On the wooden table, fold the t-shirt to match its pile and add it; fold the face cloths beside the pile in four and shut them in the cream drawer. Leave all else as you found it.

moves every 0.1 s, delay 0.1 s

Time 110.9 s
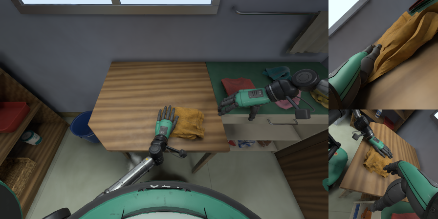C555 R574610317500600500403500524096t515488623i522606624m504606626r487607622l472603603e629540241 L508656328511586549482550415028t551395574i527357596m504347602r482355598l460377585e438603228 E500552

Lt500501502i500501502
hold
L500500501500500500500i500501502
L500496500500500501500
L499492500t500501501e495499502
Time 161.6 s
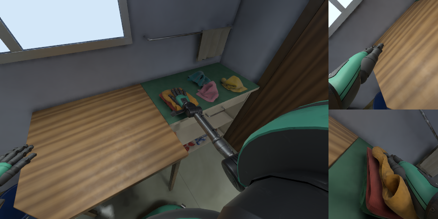C546 R526649403486587547475451584029t556604574i527644597m504654602r482646596l459626578e563599282 L390620280495598520523521405030t556396574i527356597m504347602r482355597l460378585e387546170 E471543

Rt500499501l501498504
R501507500t500500501l500498504
Rl500497504
Ri500499500r501498502
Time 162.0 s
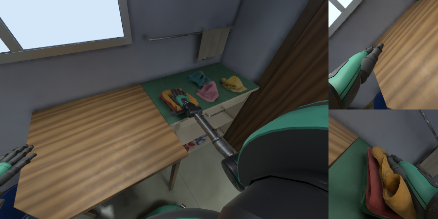C546 R526649403486587547475451583030t556604575i527644597m504654602r482646597l460624584e563599282 L390620281495598520523521405030t556396574i527356597m504347602r482355597l460378585e387546170 E471543

Rt501499500
Rt500500501
hold
hold
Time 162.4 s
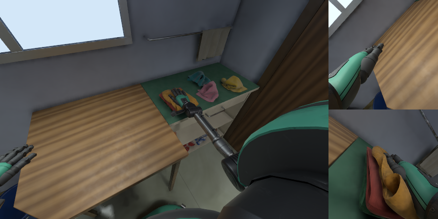C546 R526649403486587547475451583029t556604574i527643597m504654602r483644598l460622586e563599282 L390620281495598520523521405030t556396574i527356597m504347602r482355597l460378585e387546170 E471543

hold
hold
R500496500
R500489499499500500500
R500481499499500500500r500500501l501500500
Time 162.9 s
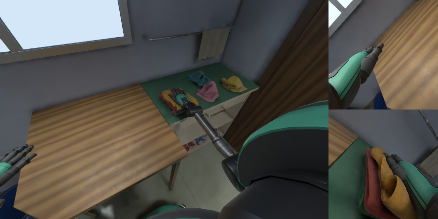C546 R526647403486587547475451584029t556604575i527643597m504654602r483644598l460622586e563599282 L390620280495598520523521405030t556396574i527356597m504347602r482355597l460378585e387546169 E471543

R501474499498500500500r500501499l500501499
R501470499497500499500t500500499
R502470498495500498500
R504471499494500498500r500499500
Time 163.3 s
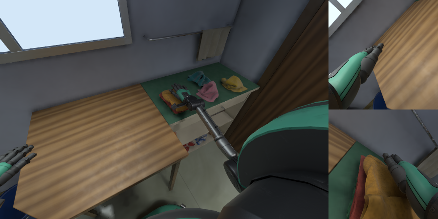C546 R527637402487589543474455586029t555604575i527643597m504654602r483643601l460623585e565600280 L390620280494598520523521405030t556396574i527356597m504347602r482355597l460378585e387546169 E471543

R506472499493500498500r499503496
R509472498493499498500
R511473496493499498500
R514474496492500498500
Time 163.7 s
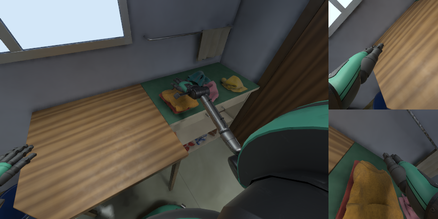C546 R530625401490593534473465589029t556603574i527643597m504654602r483642601l460623585e568598283 L390620280495598520523521405030t556396574i527356597m504347602r482355597l460378585e387546169 E471543

R516474496492500498500r500503496
R517474495493500498500r500499500
R519475494493500498500r500503496
R521476494492500498500
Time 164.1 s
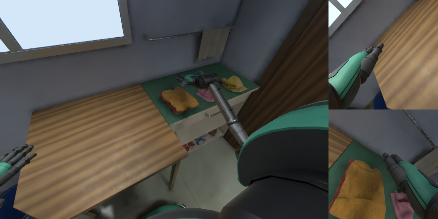C546 R537614398493597524472475593029t556603574i527643597m504654602r483640603l460623585e573594286 L390620280495598520523521405030t556396574i527356597m504347602r482355597l460378585e387546169 E471543

R522477494493500498500
R519481495494500498500
R515487496496500498500
R508493498r500499500
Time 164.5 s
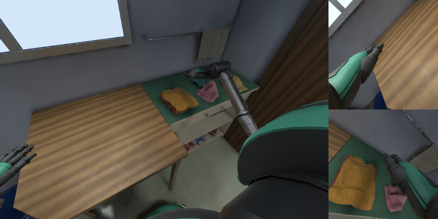C546 R545605395496599514472485595029t556603574i527643597m504654602r483642601l460623585e579590290 L389620280494598520523521405030t556396574i527356597m504347602r482355597l460378585e387546169 E471543

R503498499499500500500r500503496
hold
R499500500
hold
hold
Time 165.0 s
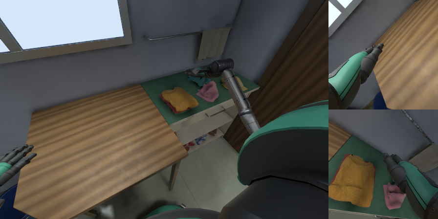C546 R547604395496599513472486595029t556603574i527643597m504654602r483642601l460623585e580589290 L390620280494598520523521405030t556396574i527356597m504347602r482355597l460378585e387546169 E471543

Rt503499501i499499502m500499501
Rt519481512i496491511m499477517r500495504l500498502
Rt521453530i492478520m499429521r502453519l502478515
Rt499424545i490468523m501399489r505411500l511437514
Rt457410540i493474516m503418459r507409461l517422484
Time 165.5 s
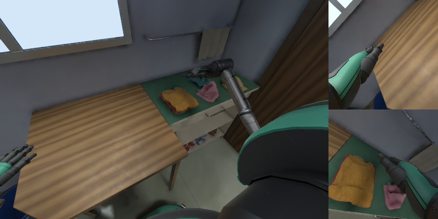C546 R547604395496599513472486595028t573587585i523634607m503626621r483630612l461618590e580589290 L390620280494598520523521405030t556396574i527356597m504347602r482355597l460378585e387546169 E471543

Rt445428522i496483508m503461456r505448445l515441463
Rt458458505l510479463
Rt481480497m500498493l505498482
Rt489492498m500500495l501500493
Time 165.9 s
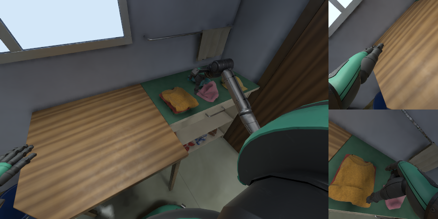C546 R547604395496599513472486595065t526495625i515607623m506544580r490540569l478539567e580589290 L389620280494598520523521405030t556396574i527356597m504347602r482355597l460378585e387546169 E471543

Rm500500496l501500497
hold
B500498500
B503489500
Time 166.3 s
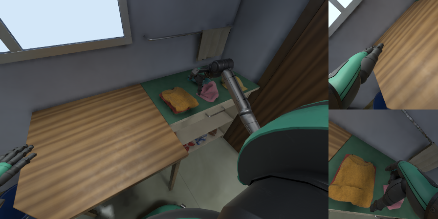C546 R547604395496599513472486595072t515488623i515606623m506544575r490540567l479539560e580589290 L390620280494598520523521405030t556396574i527356597m504347602r482355597l460378585e387546169 E471543

B506474499
B509460499
B510452499
B511451499
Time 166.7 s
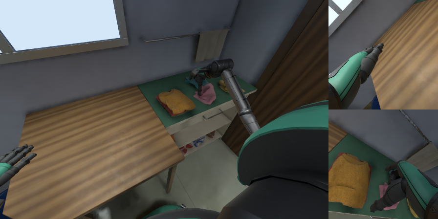C545 R547603395497599514472486595072t515488623i515606623m506544575r490540567l479539560e581589291 L390621281495598521523521405030t556396574i527356597m504347602r482355597l460378585e389546170 E471543

B510457499
B507469499
B503485500
hold
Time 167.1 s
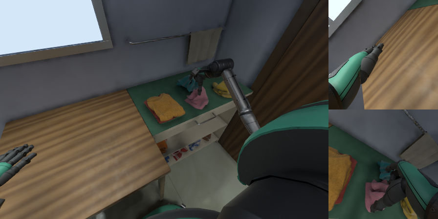C546 R546605394495599513472487595072t515488623i515606623m506544575r490540567l479539560e578589289 L389620280494598520523521405030t556396574i527356597m504347602r482355597l460378585e386546168 E471543

hold
hold
hold
hold
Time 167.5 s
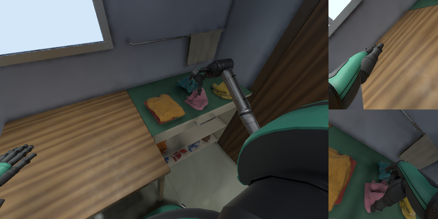C546 R547604395496599513472486595072t515488623i515606623m506544575r490540567l479539560e581589291 L390620281495598520523521405030t556396574i527356597m504347602r482355597l460378585e388546170 E471543

hold
hold
R499498499
hold
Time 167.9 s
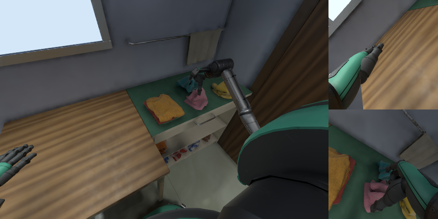C546 R547604395496599513472486595072t515488623i515606623m506544575r490540567l479539560e579589290 L389620280494598520523521405030t556396574i527356597m504347602r482355597l460378585e387546169 E471543

hold
hold
R500500500
hold
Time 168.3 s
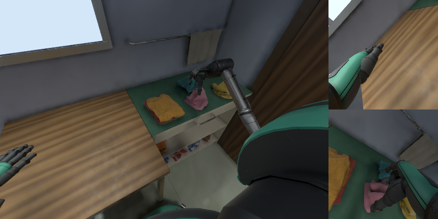C546 R547604395496599513472486595072t515488623i515606623m506544575r490540567l479539560e580589290 L389620280494598520523521405030t556396574i527356597m504347602r482355597l460378585e387546169 E471543

hold
hold
hold
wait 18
R500504502499498500500t500504502i500496502
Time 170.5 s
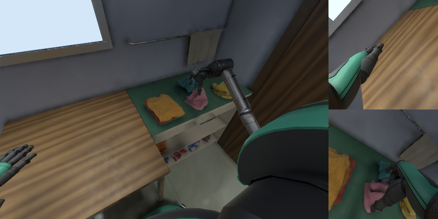C546 R547604395496599513472486595072t515488623i515606623m506544575r490540567l479539560e580589290 L390620280494598520523521405030t556396574i527356597m504347602r482355597l460378585e387546169 E471543

R499508505499496499500t500508502i500492502
R499512507498495499500t500511503i500488503m500500499r500500499l500500499
R499516508498494499500t500501500i500499500
R498516509498493499500t500502500i500502499
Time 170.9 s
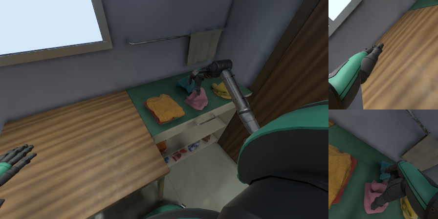C546 R546607396496599511467489594060t515494625i515595627m506544574r490540566l479539560e579588292 L389620280494598520523521405030t556396574i527356597m504347602r482355597l460378585e387546169 E471543

R498516508497493499500t500503499i500502498
R499516507498493499500t500510499i500496498m500500501
R499517507498493498500t500510499
R499517507498493498500t500511500i500493499
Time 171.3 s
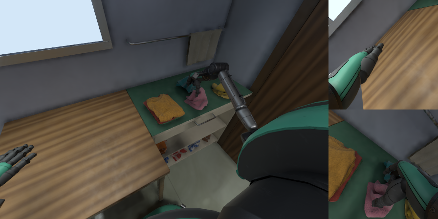C546 R546615400497600507457493590053t515500625i515592626m506544574r490540566l478539559e577586296 L390620280494598520523521405030t556396574i527356597m504347602r482355597l460378585e387546169 E471543

R500516507498493499500t500506500
R500517506498493499500t500505500i500490500
R499517505497493499500t500506500
R499517504498494499500t500510500i500490500
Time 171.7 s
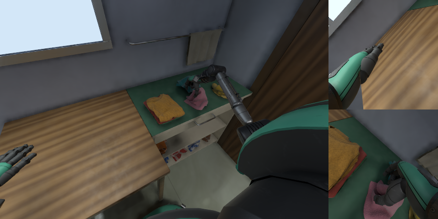C546 R546622403499600503447497585039t515510624i515584625m506544575r490540566l478539559e575583300 L390620280494598520523521405030t556396574i527356597m504347602r482355597l460378585e387546169 E471543

R500517504499495499500t500508500m500500499
R500517503499496499500t500499500i500499500
R500517503500497500500t500501500i500496500
R500518502500497500500t500503500
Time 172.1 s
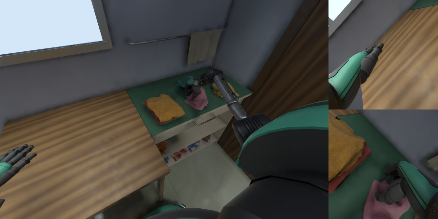C546 R545629404500600500441500581026t515518624i515575625m506544574r490540566l478539559e571581304 L390620280494598520523521405030t556396574i527356597m504347602r482355597l460378585e387546169 E471543

R501517502500498500500
R501513502501498500500t500505500i500498500m500500501
R501510501t500507499i500493499m500500499
R500505500t500501500i500499500m500500501
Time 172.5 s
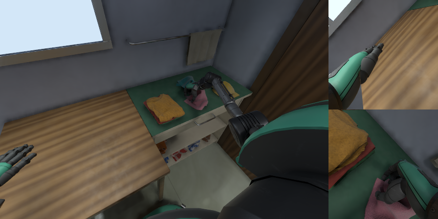C546 R546637405500600500438500578022t515520624i515572625m506544574r490540566l478539559e569580305 L390620280494598520523521405030t556396574i527356597m504347602r482355597l460378585e387546169 E471543

R500502500500500500500t500506499i500494499m500500499
Rt500498500i500503500m500500501
hold
hold
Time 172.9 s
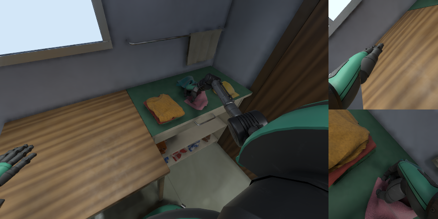C546 R546639405500600500437500578015t515525624i515568625m506543574r490540566l478539559e568580306 L389620280494598520523521405030t556396574i527356597m504347602r482355597l460378585e387546169 E471543

R499503500
R499506499
R499508499
R499508499
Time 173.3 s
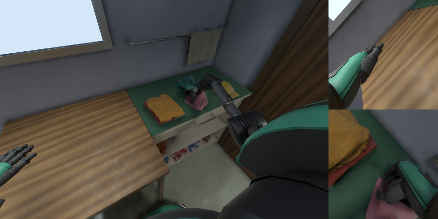C546 R545640405500600500437500578020t515522624i515572625m506543574r490540566l478539559e567580306 L389620280494598520523521405030t556396574i527356597m504347602r482355597l460378585e387546169 E471543

R499505500
hold
hold
hold
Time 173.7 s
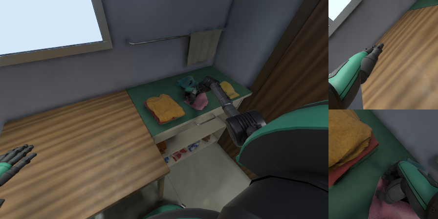C546 R545642405500600500437500578020t515522624i515572625m506543574r490540566l478539559e567580306 L390620280494598520523521405030t556396574i527356597m504347602r482355597l460378585e387546169 E471543

R501500500
R501502500
R500502500
R499502500
R500503500t500504500i500497500m500500499
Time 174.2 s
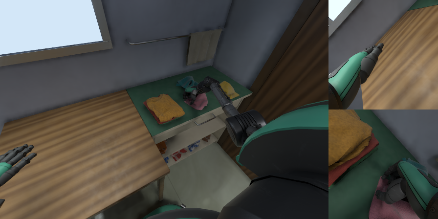C546 R545643405500600500437500578020t515522624i515571625m506543574r490540566l478539559e566580306 L389620280494598520523521405030t556396574i527356597m504347602r482355597l460378585e387546169 E471543

R500503500t501511498i501491498m500500497r500500498l501500498
R500504500t501517497i501485497r500500497
Rt501514497i501488497m500500497l501501497
Rt502519495i502485496m500500497r500500497
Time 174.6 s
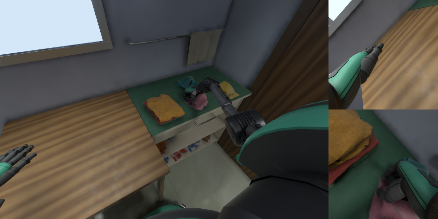C546 R545644406500600500437500578009t516528623i516562623m506543572r490540563l479539558e566580307 L389620280494598520523521405030t556396574i527356597m504347602r482355597l460378585e387546170 E471543

Rm500500497r500500497l501500498
R499502500t502518494i502487496m500500497l500500498
Rt501514496i501491497m500500497r500500497l500500498
Rt500509498i500495499m500500497l500500498
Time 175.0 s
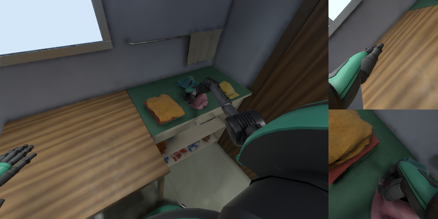C546 R545644405500600500437500578000t516537622i517554622m507543568r490540560l479540555e566580306 L390620280495598520523521405030t556396574i527356597m504347602r482355597l460378585e387546169 E471543

R500503500t500506499i500498500m500500497r500501497l500501498
Rt500503500i500500501m500500497l500501498
Rt500501500i500501501m500501498
Rt500501500i500501501m500501500
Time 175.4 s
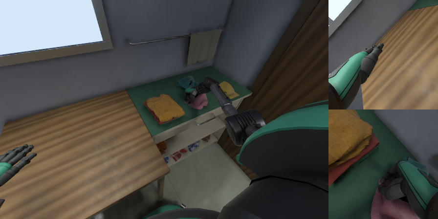C546 R545644406500600500437500578000t516537623i517556623m507544564r490541557l478541552e566580307 L390620281495598520523521405030t556396574i527356597m504347602r482355597l460378585e387546170 E471543

Rt500498501i499503501m500499503r500500503l501499502
Rt500496502i499506502m500499511r500499509l500498508
Rt500505499i500497499m500500508r500499507l500499506
Rt501513496i502488496m500501502r500500502l500500501
Rt502517494i503484494m500500497r500500497
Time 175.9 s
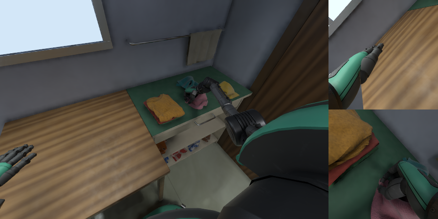C546 R545644406500600500437500578000t516537623i516558624m507543570r490540563l479539557e566580307 L390620280495598520523521405030t556396574i527356597m504347602r482355597l460378585e387546170 E471543

R500503500t503526488i505477489
Rt503530485i505474486m500500497r500500497l501501498
Rt503531484i505473485m500500497r500500497l501501498
Rt504531484m500500497l501501498
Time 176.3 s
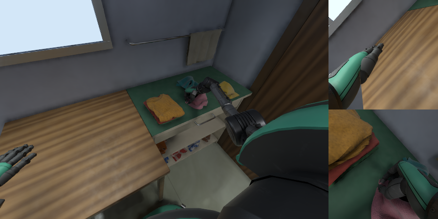C546 R545644405500600500437500578000t516539623i517555623m507543569r491540561l479540556e566580307 L390620280494598520523521405030t556396574i527356597m504347602r482355597l460378585e387546170 E471543

Rm500500497r500501497l500500498
Rm500500497l500500498
R499503500i505472485l500500498
Rm500501498r499501499l500501498
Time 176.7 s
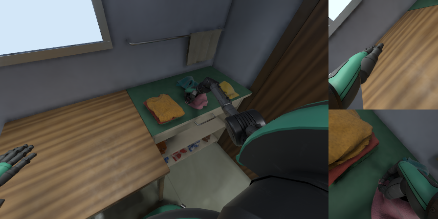C546 R545644406500600500437500578000t516539623i517555623m507544566r491541558l479541553e566580307 L389620280494598520523521405030t556396574i527356597m504347602r482355597l460378585e387546170 E471543

Rt504531484r499501499
Rt504532484
Rr500501499
R500497500
R501491500i506471484r500501499
